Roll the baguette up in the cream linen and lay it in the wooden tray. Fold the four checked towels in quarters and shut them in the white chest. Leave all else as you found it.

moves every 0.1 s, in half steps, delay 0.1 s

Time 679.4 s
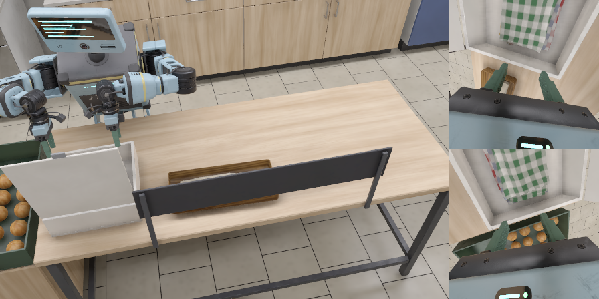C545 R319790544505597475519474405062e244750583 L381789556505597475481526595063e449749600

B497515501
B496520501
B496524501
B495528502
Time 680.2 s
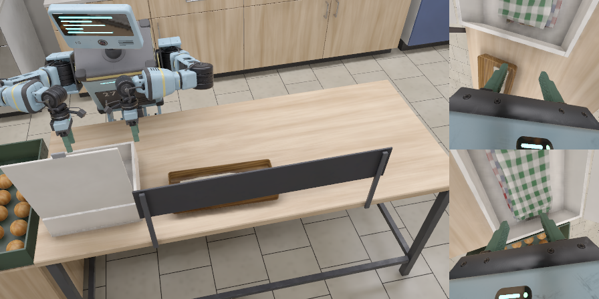C545 R337790550505597475519474405062e263750589 L398790562506597475480526595063e468749608

B493537502
B493537502
B493536502
B493535502
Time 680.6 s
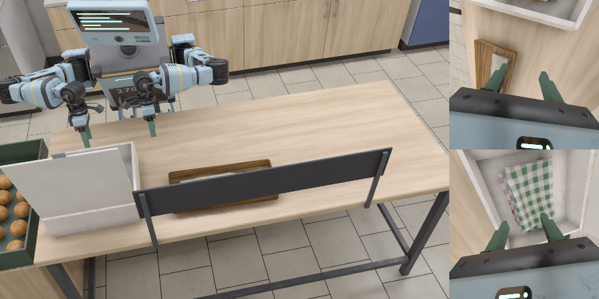C545 R355790556506597475520474406062e279750594 L416789569506597475480526594063e484749614

B494532502
B495529501
B495527501
B496524501
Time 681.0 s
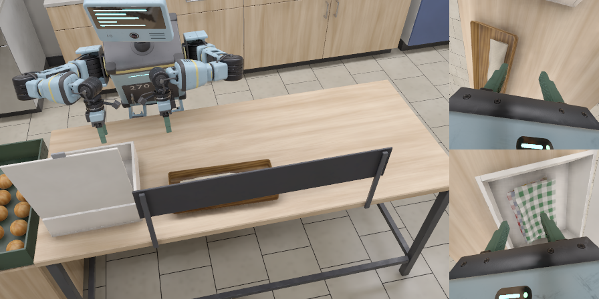C545 R370790562506597475521474406062e293750599 L431789575506597475479526594063e498749620

B497519501
B497514501
B498510501
hold
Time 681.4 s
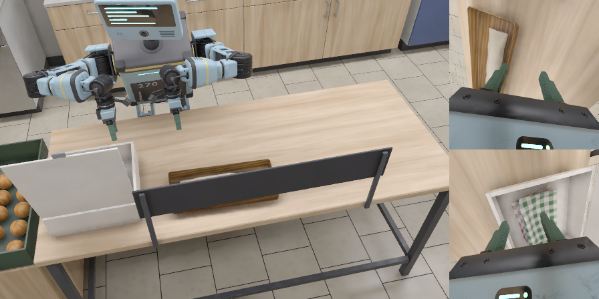C545 R379790565506597475521474406062e301750602 L440789578506597475479526594063e506749624

hold
hold
hold
hold
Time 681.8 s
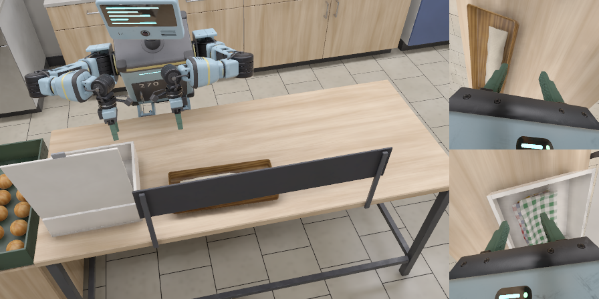C545 R379790565506597475521474406062e302750602 L440789578506597475479526594063e507749624

R502498500498502500500
R500496494494510492500
R497490488489518485500
R495482480485522483500
